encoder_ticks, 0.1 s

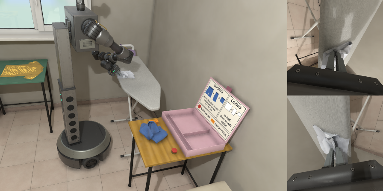R joints 52 -4 -118 96 -73 -90 108, 396 14 112, 75 15 -64, -66 11 -75, 8. L joints 32 34 -106 110 44 -52 -38, 414 101 112, 68 -33 -66, 66 -12 74, 7. Torso joints 944. Base. Camera -334 -1714 1049, 44 73 -53, 88 -46 9
2643,2006,704,3137,1216,1022,3279,8,2415,2432,846,3304,2545,1458,1611,7,944,0,0,2048

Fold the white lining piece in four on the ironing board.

2629,2013,721,3141,1209,1008,3267,8,2409,2432,844,3309,2562,1458,1595,7,944,0,0,2048
